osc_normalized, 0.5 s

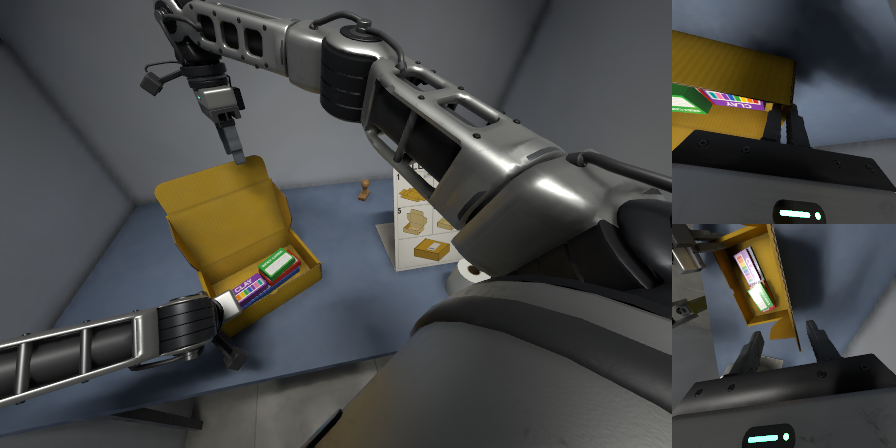R 578 -158 322, -10 1 -99, 99 -5 -10, 60. L 421 24 70, 51 -2 -86, 4 100 0, 9. Base. Head -39 45. Camera 102 -51 544, 56 -44 -70, -62 -78 0

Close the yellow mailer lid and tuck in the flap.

[0.000, 0.022, -0.293, 0.002, -0.002, 0.031, -0.09, 0.000, 0.000, 0.000, 0.000, 0.000, 0.000, 1.00, 0.000, 0.000, 0.000, 0.000, 0.000]
